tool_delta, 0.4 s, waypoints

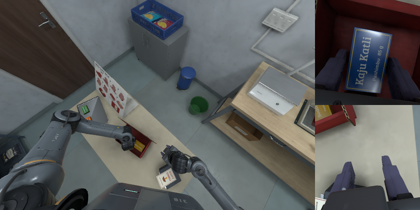R 53 753 -28, -25 94 23, 68 0 74, 45. L -232 892 53, -24 95 21, 54 -5 84, 64. Base. Head 9 69. Camera 916, 0 93 36, 100 0 0

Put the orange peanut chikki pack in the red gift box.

R500500500 L509500472500500500502 B500500500 E500500
